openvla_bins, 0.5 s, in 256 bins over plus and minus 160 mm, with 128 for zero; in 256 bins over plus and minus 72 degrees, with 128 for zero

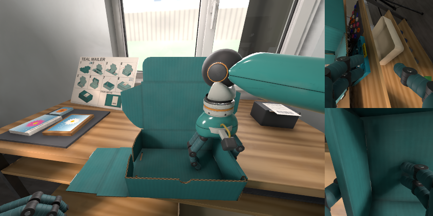R 134 140 328, 9 91 40, -99 7 8, 65, tips 0 -41 145, 12 41 147, -12 40 147. L -213 235 237, 82 32 48, -33 94 -7, 45, tips 0 31 146, 12 -30 146, -12 -31 146. Base. Head 8 24. Camera 1065, 0 -91 -40

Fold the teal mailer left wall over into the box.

128 128 128 128 128 128 145 128 128 128 128 128 128 128 128 128 142 137 187 147 133 135 92 128 128 128 128 128 128 128 128 128 128 128 128 128 128
